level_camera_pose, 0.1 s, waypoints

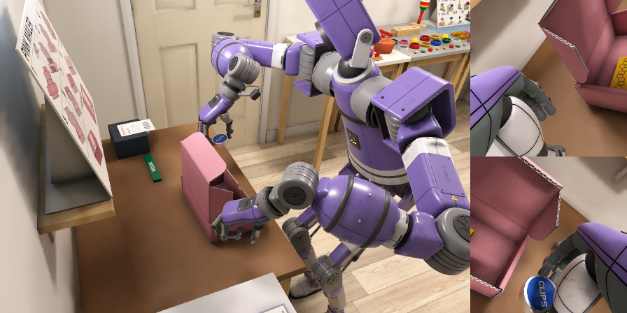R -44 595 902, 7 99 7, -92 10 -37, 42, tips 15 5 124, 24 63 125, 6 62 126, -10 43 55. L 21 625 551, -4 100 2, 97 4 -23, 42, tips 15 -18 124, 23 -75 125, 6 -75 125, -10 -41 66. Base. Camera 1538, 1 59 81, 100 -2 0
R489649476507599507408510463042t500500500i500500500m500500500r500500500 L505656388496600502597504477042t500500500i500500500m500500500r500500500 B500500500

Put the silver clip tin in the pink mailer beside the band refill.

R492648469506600506408508461027t501518499i499491497m499492497r500499501 Lr500500498
